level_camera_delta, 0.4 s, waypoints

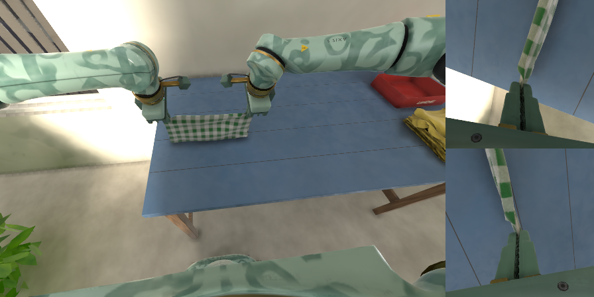R 88 363 404, -4 95 30, -11 -30 95, 2. L -179 361 379, -4 95 32, 10 32 -94, 3. Base. Head -7 54. Camera 509, 0 81 58, 100 0 0

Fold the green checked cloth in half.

R504527472503500501498 L504527472503500500502 B500500500 E500499
